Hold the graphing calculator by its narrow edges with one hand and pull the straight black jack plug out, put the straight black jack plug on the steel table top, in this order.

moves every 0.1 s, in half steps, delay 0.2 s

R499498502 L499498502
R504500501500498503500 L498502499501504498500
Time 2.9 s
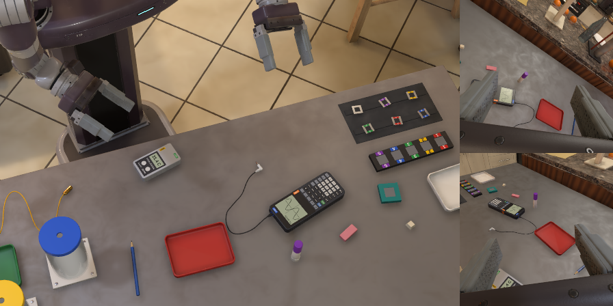C560 R449857472582538457464478410094e404768481 L540830492526545415419463455094e498743562

R515502497498496506500 L501506493505510497500
R528504495497494510500 L505510488509516495500
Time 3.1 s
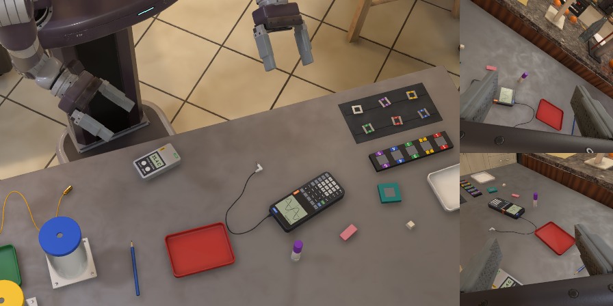C560 R449857472582538458464478410094e404768481 L540830491526545415418463456094e498743562

R540508492497492516500 L507516482514522493500
R549508491496488520500 L508520481515528492500
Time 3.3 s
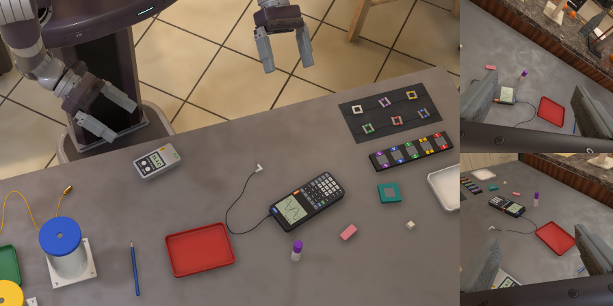C560 R451858471582540459466476409094e406767482 L540831490522547415416466459094e499744561

R556508489496488523500 L508520478516530490500
R559508489495488525500 L508520478516530490500
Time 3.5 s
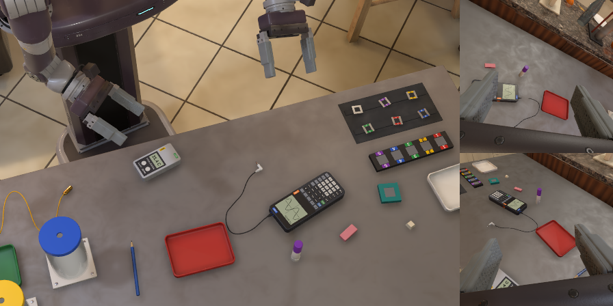C560 R456859470581545462472472408094e411765484 L541833488516552416411470465094e501745559

R559506489495486525500 L507518480515530489500
R559506489494488523500 L507518480513530487500
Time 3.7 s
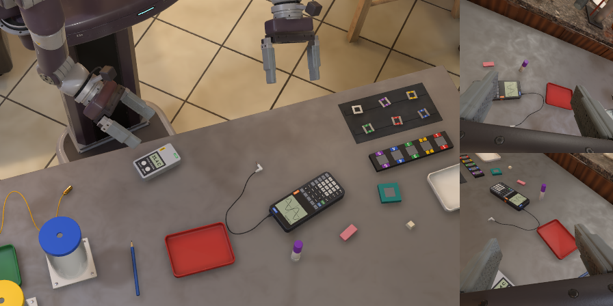C560 R463860469578552465479469407094e416762488 L542836485508557418406476474094e505746557

R560506487492488525500 L506518477513530487500
R563506487492486525500 L506518477512532489500
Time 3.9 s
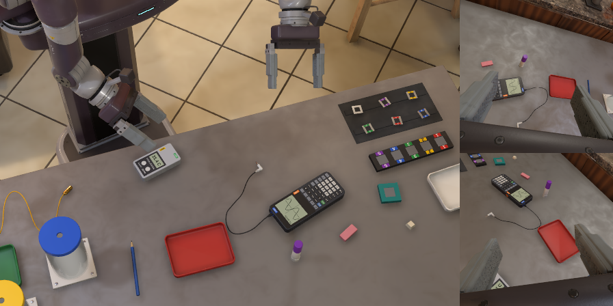C560 R470861467575558468487465407094e421759492 L544838482501561421403481485094e508747554

R564504486491488524484 L509516476512532489500
R567504485491488524500 L509518476510532488500
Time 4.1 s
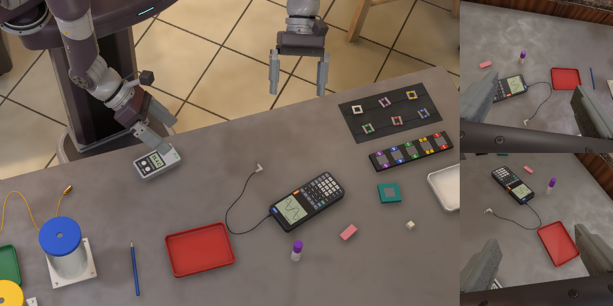C560 R477862465570564470495462408094e425758495 L544840480494565424401486496094e511749551

R568506484489486522472 L508518475507532488500
R568506481489488522500 L509520474506532489500
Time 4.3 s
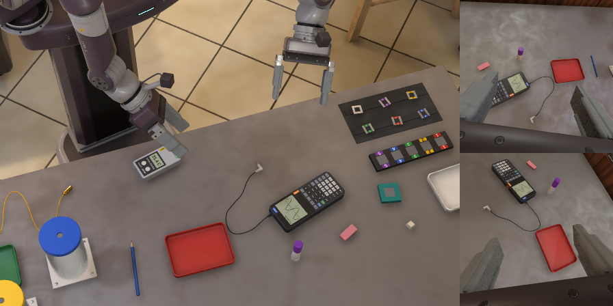C560 R485863463566569471503458409078e429757497 L546843477487569428401490508094e514752548

R568506481489488522484 L509522474505534491500
R568508481488488521500 L509524474503534490500
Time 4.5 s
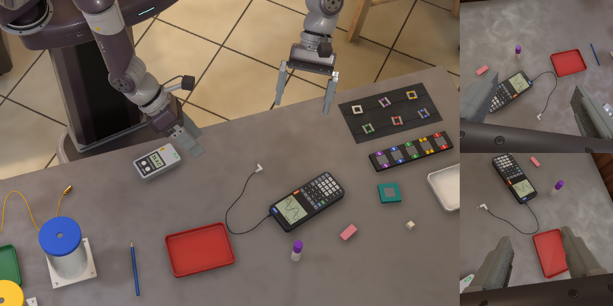C560 R493864461561574471512456411062e433758498 L547845474481571432402494521094e517755545

R566510480488490521484 L510528475500534490500
R562512481488490524500 L512532473499534492500
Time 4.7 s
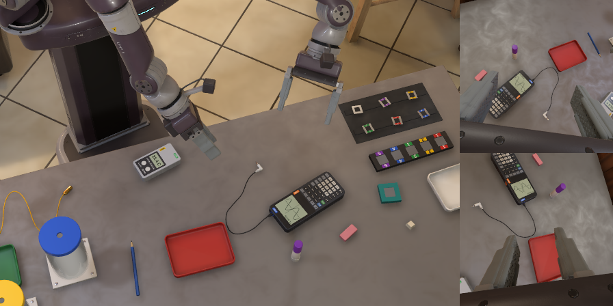C560 R501866459555578471520454414046e437761499 L548848471475573437406497534094e521760542

R559512482488490524484e534558510 L510534472499534492500e518538481
R557512482486492523500e515536507 L510540472499534492500e528570466
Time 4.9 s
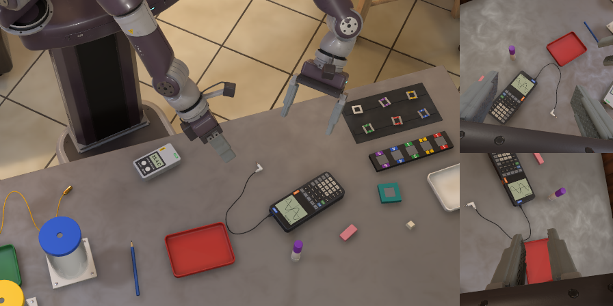C560 R509867457549582470528452417030e442764499 L550852468469575441411500546094e524765538

R552512484488494524500 L509544471496534492500
R548514483489496522500 L510546472496532492500
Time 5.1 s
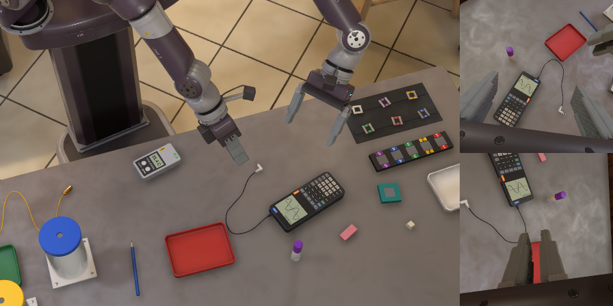C560 R516869455543585468536452420014e446770500 L552856465464576446418503558094e527771534

R543512486489494519500 L510546475495530491500
R532510490490496515500 L507542480494526492500
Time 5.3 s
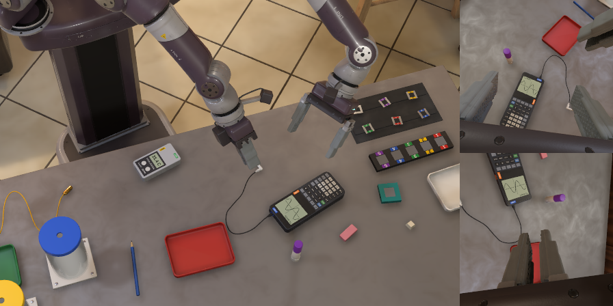C560 R522871453535587466542453423014e452776501 L553861461459576450427506568094e530781531

R518504494492498509500 L502530486494518495500
R508502496495498506500 L498516493497510497500
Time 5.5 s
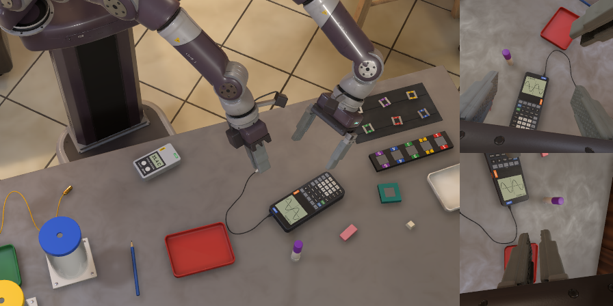C560 R527872452529588463547453425014e456782501 L555867459456577454436509576094e532790528

Re503524500 Le503520497
R497498500
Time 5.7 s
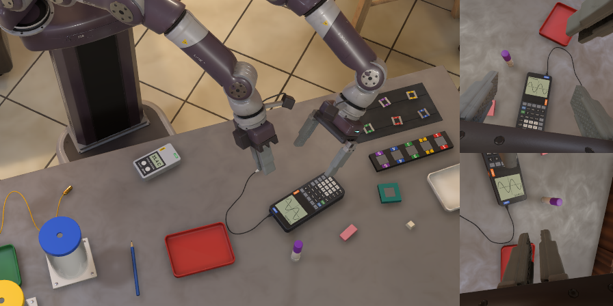C560 R529873451527588462549453427014e458786501 L555870457454577456441511580094e533798526

L496498502
hold
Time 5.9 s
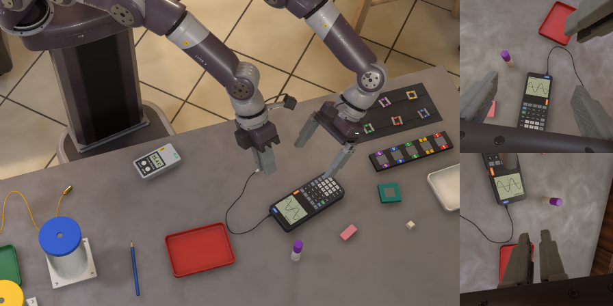C560 R529873451526588461550453427014e459788501 L555870457454577456441511580094e534800526

hold
R496498502
R493496502 L492496504
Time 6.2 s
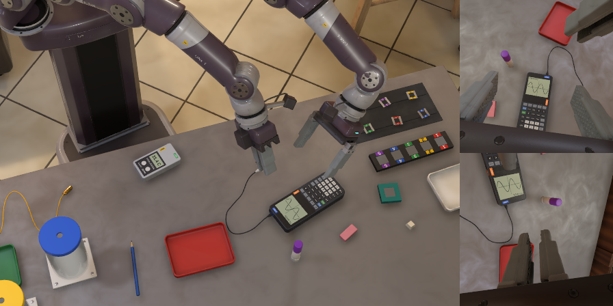C560 R529873451526588461550453427014e458789502 L555870457454577456441511580094e534800526

L492494504
hold
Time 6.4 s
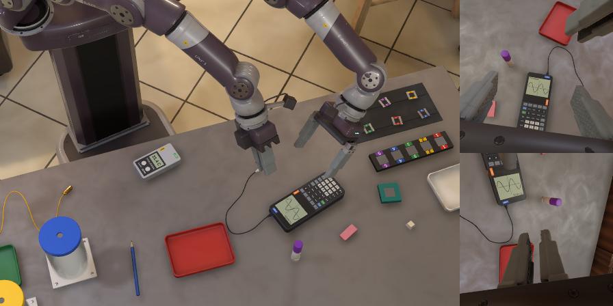C560 R529873451526588461550453427014e458789502 L555870457454577456441511580094e534800526

hold
hold
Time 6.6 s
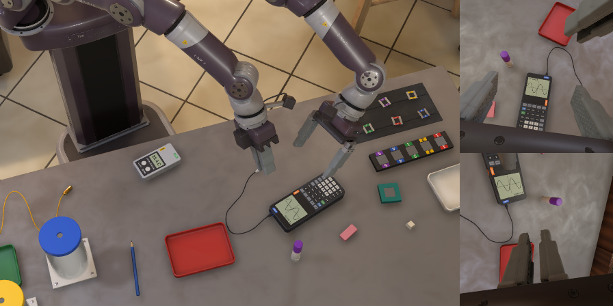C560 R529873451526588461550453427014e458788502 L555870457454577456441511580094e533799526

R497502500 L496502502
R496510502e501516498 L496510502e500516500
R496522502e500528500 L496520502e499530502
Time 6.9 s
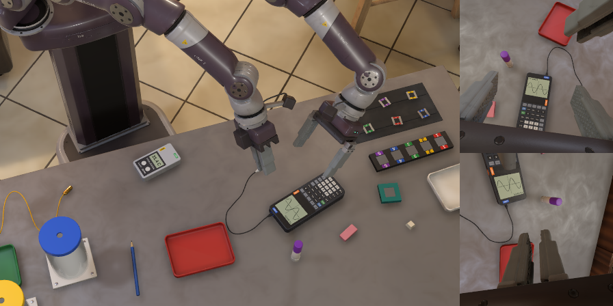C560 R529873451526588461550453427014e458788502 L555870457454577456441511580094e533799526

R496532502e500540500 L496532502e499542502
R497542500e501550498 L496542502e500550500
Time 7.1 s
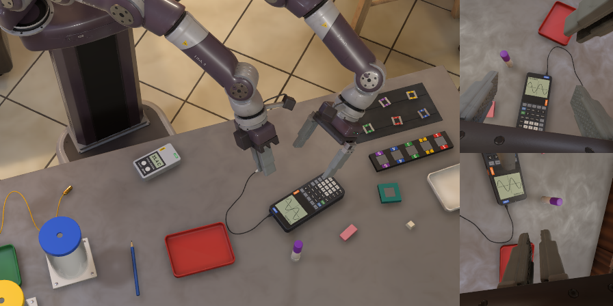C560 R529874451526588461550453427014e458789502 L555871457454577456441511580094e534800526

R497550500e503554497 L497550500e500558500
R496556502e503558497 L497556500e500560500
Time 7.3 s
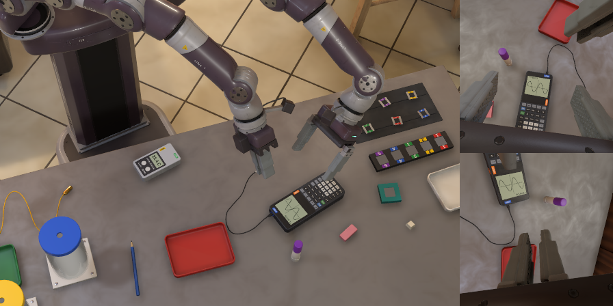C560 R528878451526588461550453427014e458793502 L555875457454577456441511580094e533804526

R496548502e501552498 L496546502e500552500
R497540500e501546498 L496540502e497548500
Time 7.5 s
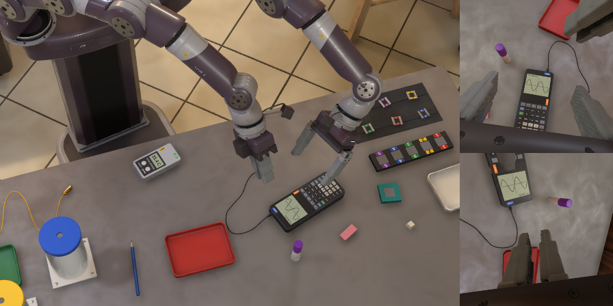C560 R529884451526588461550453427014e458799501 L555881457454577456441511580094e533810526

R496536502e501544498 L497538503e500546500
R496534502e501540498 L497534503e500542500
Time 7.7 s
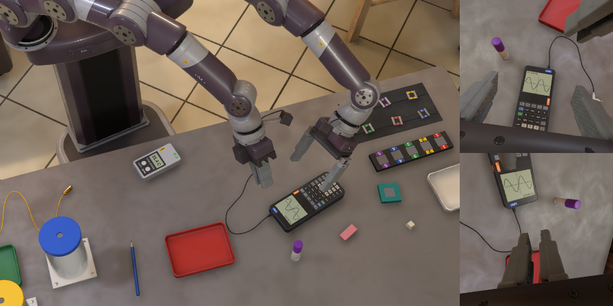C560 R529890451526588461550453427014e458805501 L555887457454577456441511580094e533815526

R499532502e501538498 L497530500e497540500
R497534500e501540498 L497532500e497542500
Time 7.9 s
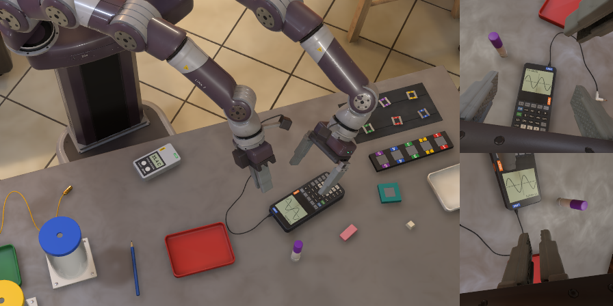C560 R528894451526588461550453427014e458809501 L555892457454577456441511580094e534820526

R496536502e500542500 L496534502e500542500
R496536502e500542500 L496536502e500542500
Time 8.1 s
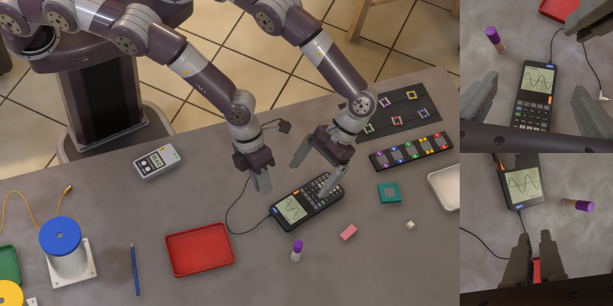C560 R529898451526588461550453427014e459813501 L555896457454577456441511580094e534824526

R497532500e501538498 L496532502e500540500
R497530500e501538498 L497530500e499540502
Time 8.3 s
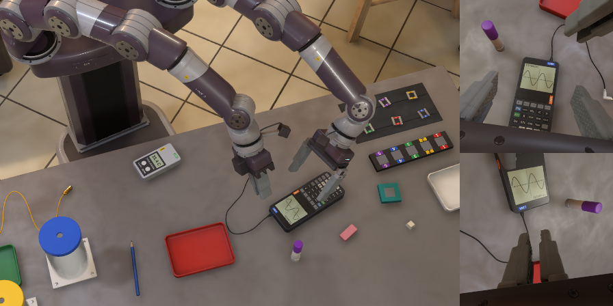C560 R528903451526588461550453427014e458817501 L555900457454577456441511580094e533828526

R496532502e500540500 L499532502e497540500
R499528502e500536500 L496528502e500536500
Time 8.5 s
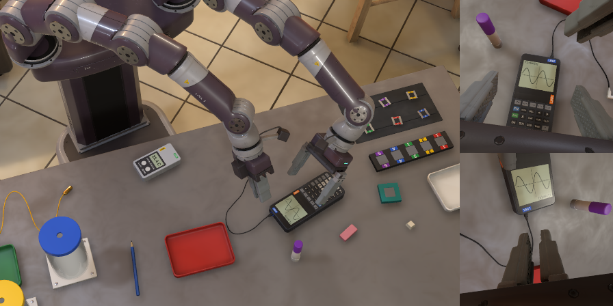C560 R528907451526588461550453427014e458821501 L555904457454577456441511580094e533832526

R499516502e500526500 L496516502e499526502
Le497514500
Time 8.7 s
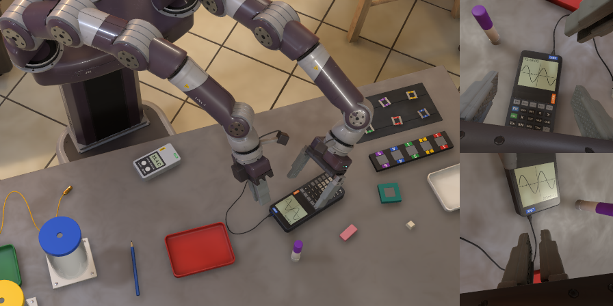C560 R528911451526588461550453427014e458825501 L555908457454577456441511580094e534836526

hold
R497496500
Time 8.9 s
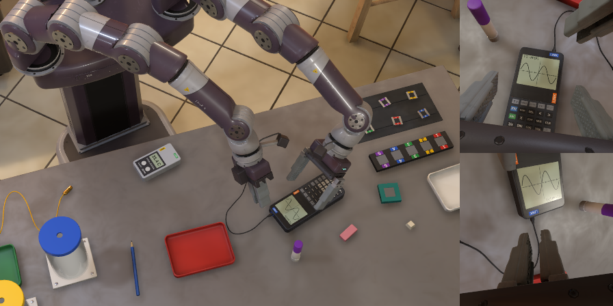C560 R529913451526588461550453427014e458828502 L555910457454577456441511580094e533839526

hold
hold
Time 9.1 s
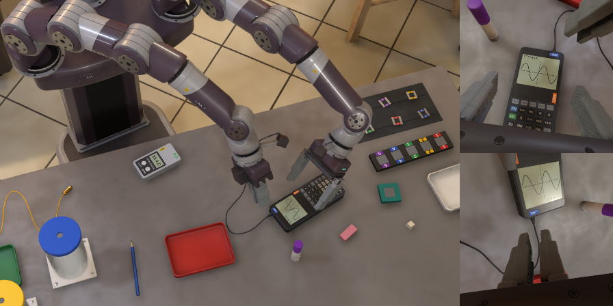C560 R529913451526588461550453427014e458828502 L555910457454577456441511580094e533839526

R498506499 L497508500
R497512497 L496520502500498497500
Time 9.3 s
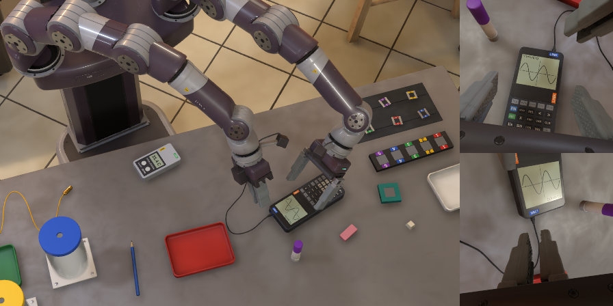C560 R528913451526588461550453427014e458828502 L555910457454577456441511580094e533839526

R499518494 L494530501
R499522494 L493532496
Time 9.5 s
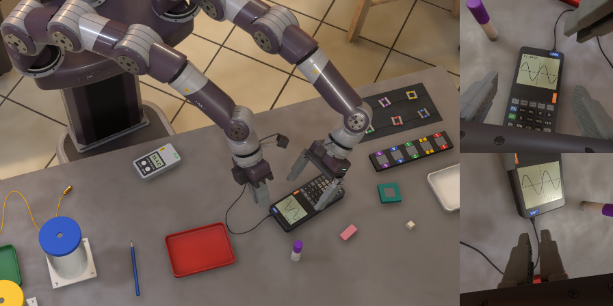C560 R529913451526588461550453427014e458829501 L555911457454577456441511580094e533840526

R504524493500500497500 L494532495
R505524491 L493526496
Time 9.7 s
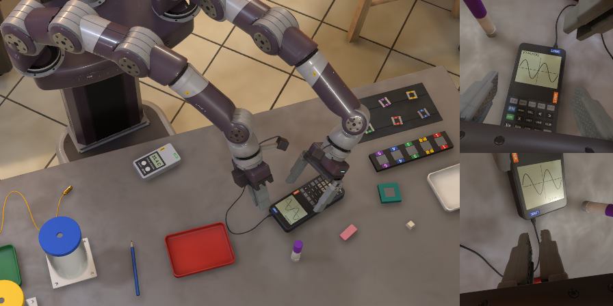C560 R529915450526588461550453427014e459831501 L554914457455577455441511580094e533841525

R505524491 L494518498
R506520492 L496512499500500500474
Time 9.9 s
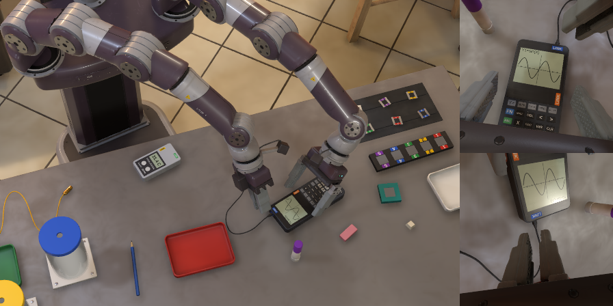C560 R529918449527588461550453427014e459834500 L554918456455577455441511580094e533844525

R505516494 L494504501
R504512495
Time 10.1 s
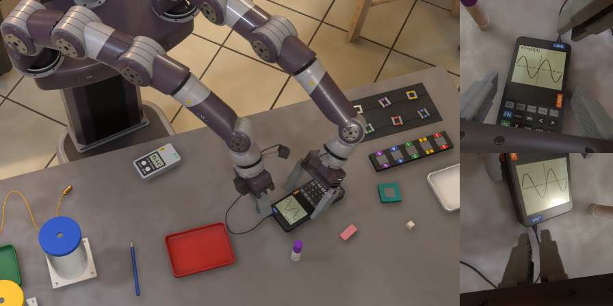C560 R530921448527588461550453427014e460837499 L553921456455577455441511580094e533846524

R500510497
R500506497
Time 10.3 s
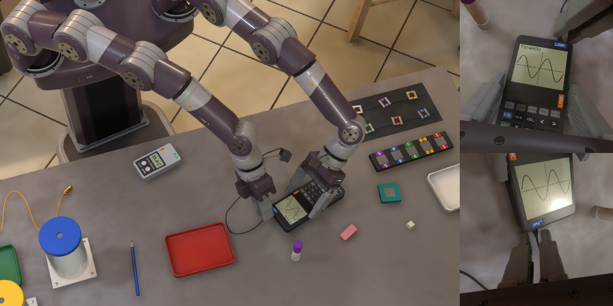C560 R531923448527588461550453427014e460840499 L553921456455577455441511580079e533847524

R498502499
hold
